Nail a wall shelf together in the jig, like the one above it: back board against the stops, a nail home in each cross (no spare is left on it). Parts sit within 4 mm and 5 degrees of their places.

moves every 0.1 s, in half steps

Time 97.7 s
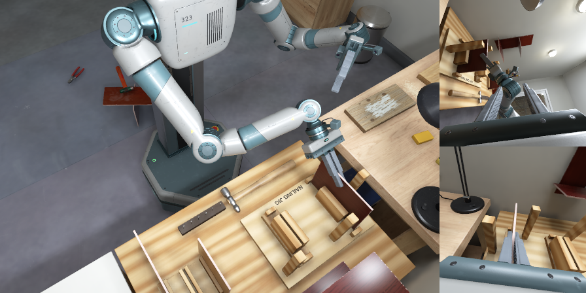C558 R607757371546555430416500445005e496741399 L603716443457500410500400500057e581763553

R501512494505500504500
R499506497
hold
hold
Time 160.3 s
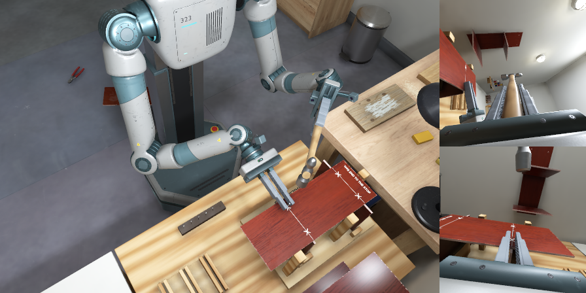C558 R559746349554518418417500445014e444767403 L574704389464476410511403521032e565775506

R497500501502500501500
hold
R497498501
hold
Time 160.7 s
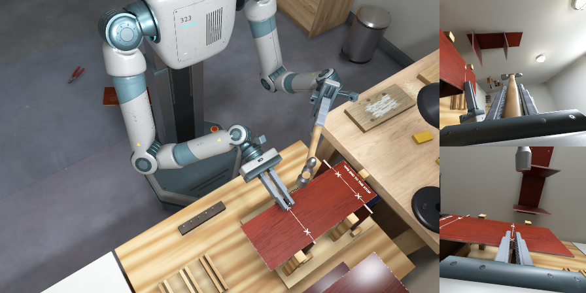C558 R559746349554519418417500445014e444767403 L574704390464476410511403521032e565775506

hold
R498494504
R493486510
R484478523
R467476546
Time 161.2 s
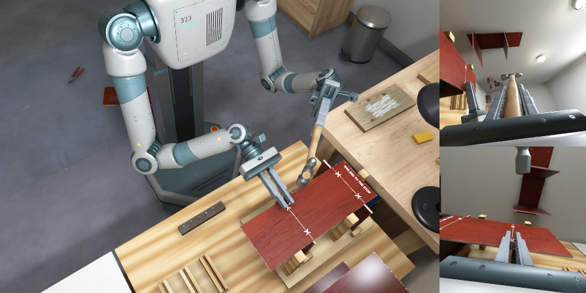C558 R558745350554519418417500445014e445767403 L574704389464476410511403521032e565775506

R444480562
R415486566
R391496561
R377504552
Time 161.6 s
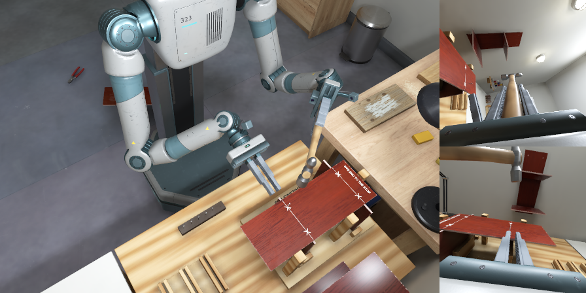C558 R549742359554519418417500445014e436770407 L575704390464476410511403521032e565775506

R374518546500502500504
R375534538
R381554531502502501500
R387572523503502504500
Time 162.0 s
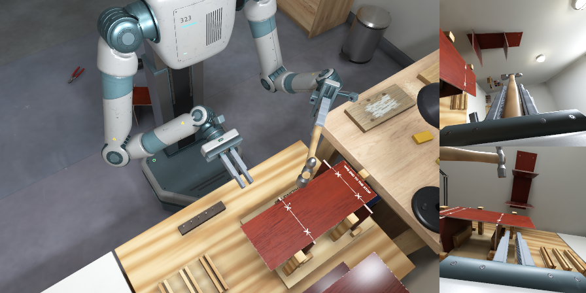C558 R526748367554520418417500445018e414771413 L574704389464476410511403521032e565775506

R394584518505502504500
R400592514506500505500
R404596511506500505500
R406600510
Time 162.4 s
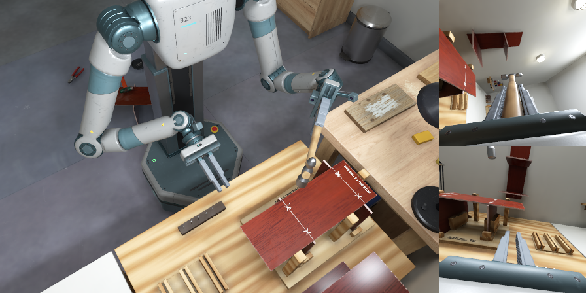C558 R511760369553523419416500445018e391766419 L574704389464476410511403521032e565775506

R419602508505502504500
R445606504
R471598500
R490578497502500501500
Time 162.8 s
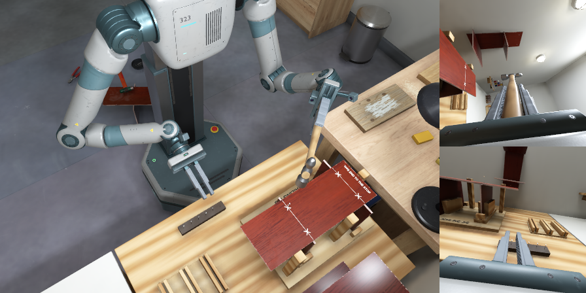C558 R498780370552526419416499446018e378761424 L574704389464476410511403521032e565775506

R499552497
hold
R499510502
hold
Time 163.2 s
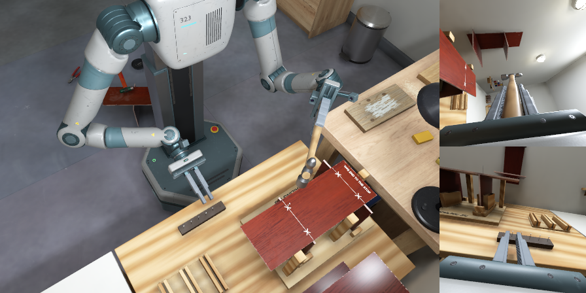C558 R498787369552527419416500445018e378761426 L574704389464476410511403521032e565775506

hold
hold
L496498505494498499500
L490500506494498495500
L483506507491496491500
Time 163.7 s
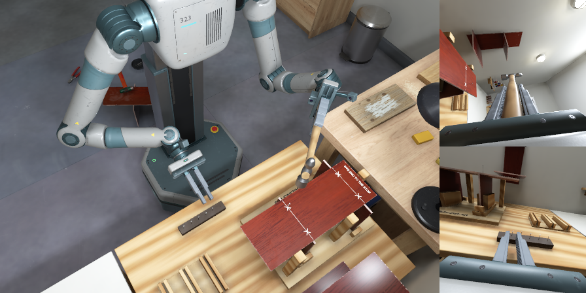C558 R498787369552527419416500445018e378761426 L574705390464476410510403522032e565775506

L480506510488496488500
L480508510488496488500
L486530506499498488500
L501658494539500479500e527496555
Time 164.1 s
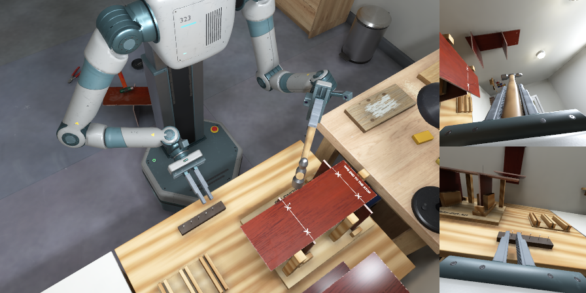C558 R498787369552527419416500445018e378761426 L571709391464478409501403523032e562776509

L517756488571500472500e548488572
L508614497529500490500e519494534
L492398512466500510500e479504470
L496460505496498503500e502500486
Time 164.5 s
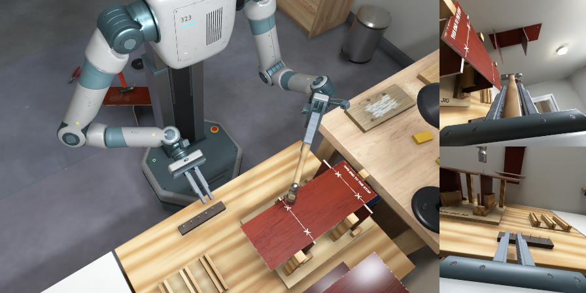C558 R498787370552527419416500445018e378761426 L572722390464492407496401511032e564776516

L508594497531500486500e529490514
L504558500512500497500e504498515
L493388514462500515500e471504468
L495460506494498504500e499498488
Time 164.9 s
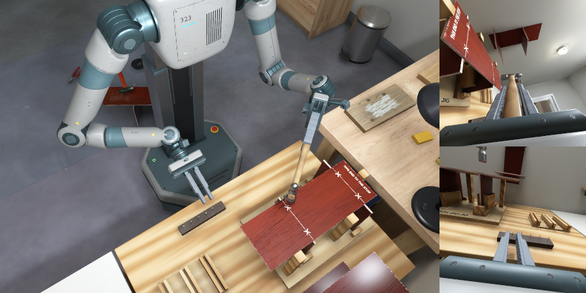C558 R498787370552527419416500445018e378762425 L572727389463495407495400507032e565776516

L508596497530500488500e525490517
L503560499512500497500e506498516
L494390513463500513500e475506468
L497458505493498505500e497498483
